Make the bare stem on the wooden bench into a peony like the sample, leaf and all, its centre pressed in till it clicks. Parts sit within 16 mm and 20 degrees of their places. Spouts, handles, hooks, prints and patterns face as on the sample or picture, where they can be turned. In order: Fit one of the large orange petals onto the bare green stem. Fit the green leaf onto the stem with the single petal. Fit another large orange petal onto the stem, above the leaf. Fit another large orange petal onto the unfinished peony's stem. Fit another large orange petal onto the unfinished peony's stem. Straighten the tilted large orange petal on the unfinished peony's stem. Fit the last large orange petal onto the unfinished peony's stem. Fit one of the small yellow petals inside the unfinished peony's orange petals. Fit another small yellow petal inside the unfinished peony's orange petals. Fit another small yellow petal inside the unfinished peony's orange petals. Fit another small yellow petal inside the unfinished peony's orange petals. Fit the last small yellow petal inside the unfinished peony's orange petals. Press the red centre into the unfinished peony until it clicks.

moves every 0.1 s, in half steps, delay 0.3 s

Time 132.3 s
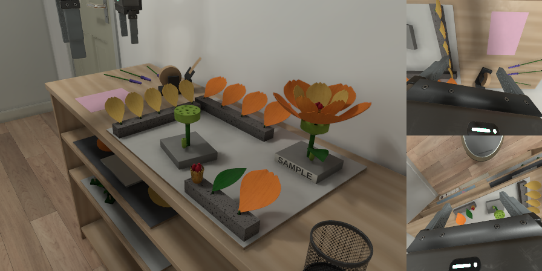C528 R444534392500600500455500589110e463457332 L439558522500600500456500590110e380475534

hold
B500500498
B500500491
B500500482
B500500472
R501500496 L503498495 B500500464
B500500456
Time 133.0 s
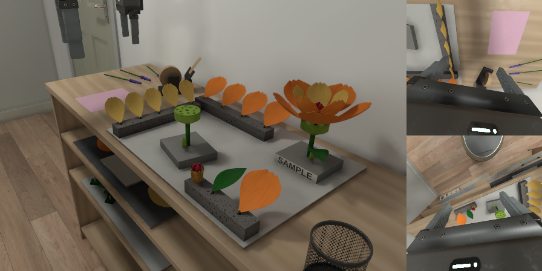C528 R443534390500600500458500591110e461457329 L442558520500600500458500591110e383475533

B500500449
R499500498 B500500442
L502500499 B500500436
L501500497 B500500431
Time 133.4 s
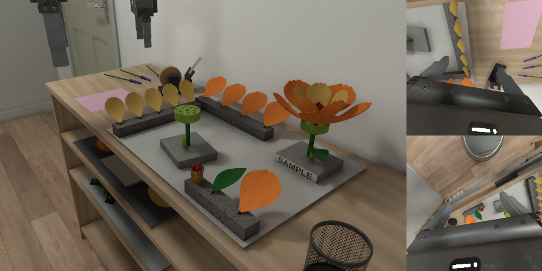C528 R442534378500600500469500595110e452457315 L457558507500600500470500595110e400475527

B500500426
B500500422
B500500419
B500500417
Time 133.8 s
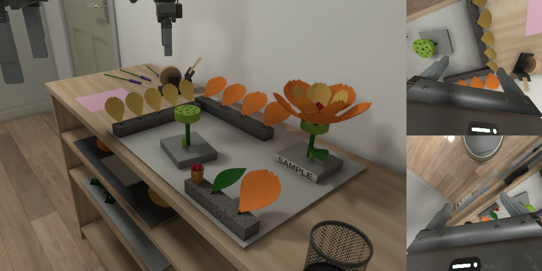C528 R436534359500600500489500599110e433457295 L477558482500600500489500599110e426475513

B500500416
B500500416
B500500418
B500500420
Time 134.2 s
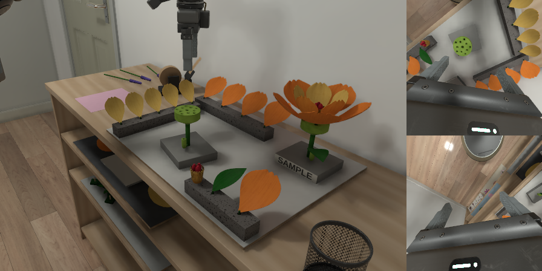C528 R424534338500600500514500599110e405457278 L494558448500600500514500599110e452475491

B500500424
B500500428
B500500432
B500500438
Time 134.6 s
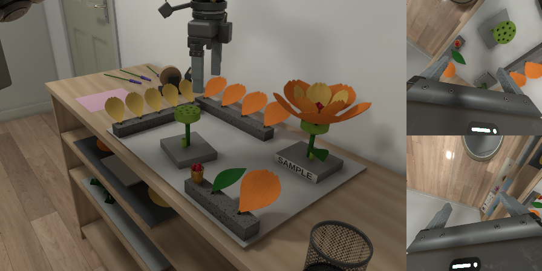C528 R408534322500600500537500593110e376457267 L502558411500600500537500593110e471475463

B500500445
B500500453
L501500502 B500500461
L501500504 B500500469
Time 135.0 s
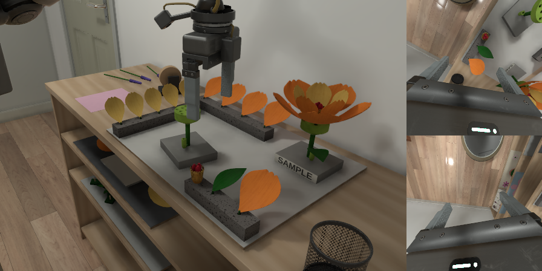C528 R392534312500600500554500584110e350457264 L501558382500600500554500584110e481475439

B500500477
L501500504 B500500486
R503500501 L501500504 B501500494
B507500499
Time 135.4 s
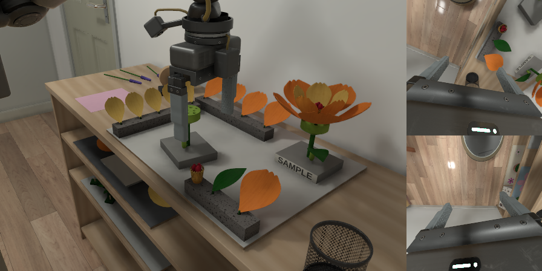C528 R384534308500600500562500579110e338457264 L499558367500600500562500579110e485475426

B518500501
B530500501
B542500501
B551500500
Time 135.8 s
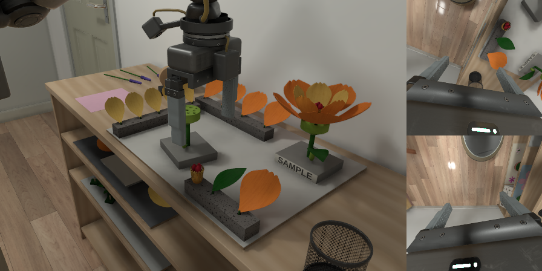C528 R385534306501600500562500578110e339457262 L501557365500600500563500578110e487475423

B558500500
B562500500
B565500500
B565500499
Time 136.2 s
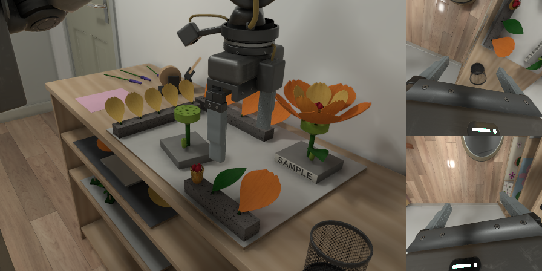C528 R399534294500600500562500578110e350457254 L515558353500600500563500578110e499475414

B563500499
B558500500
B551500500
B541500500
